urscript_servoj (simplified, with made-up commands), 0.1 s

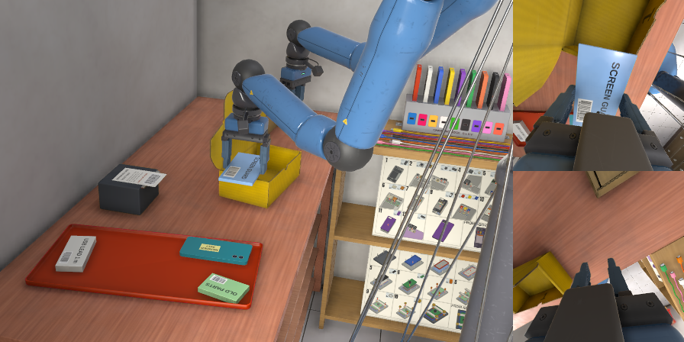R joints 5 36 61 0 -97 -5, 643 -266 148, 1 0 -100, 0 -100 0, 35. L joints -11 11 98 0 -108 -55, 491 139 131, 0 0 -100, -91 -41 0, 82. Torso joints 774. Base. Camera -335 1136 725, 56 -71 -43, -77 -64 4
right: servoj([0.0914, 0.6312, 1.0674, 0.0056, -1.6917, -0.0924])
right: rq_move(161)
left: servoj([-0.1849, 0.1894, 1.7025, -0.0020, -1.8919, -0.9644])
left: rq_move(33)
set_torso([0.774])
set_base([0.000, 0.000, 0.0000])

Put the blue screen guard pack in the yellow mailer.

right: servoj([0.0920, 0.6330, 1.0631, 0.0064, -1.6896, -0.0929])
left: servoj([-0.3072, 0.2777, 1.5600, 0.0068, -1.8399, -0.9704])
left: rq_move(36)
set_base([0.000, 0.000, -0.0002])
